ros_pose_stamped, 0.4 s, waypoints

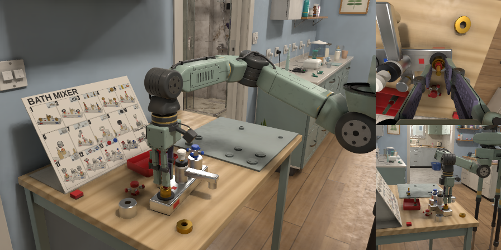R 689 221 96, 0 0 -100, 8 100 0, 25. Base. Camera 366 866 495, 35 -87 -34, -93 -38 0
pose: {position: {x: 0.6892, y: 0.2212, z: 0.0956}, orientation: {x: 0.042, y: 0.999, z: 0.000, w: 0.001}}
gripper: {position: 0.0248}
base: {forward: 0.0000, left: 0.0000, turn_left: 0.000}

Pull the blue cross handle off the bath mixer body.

pose: {position: {x: 0.6870, y: 0.2003, z: 0.1668}, orientation: {x: 0.042, y: 0.999, z: -0.001, w: 0.002}}
gripper: {position: 0.0648}
base: {forward: -0.0002, left: 0.0004, turn_left: 0.000}
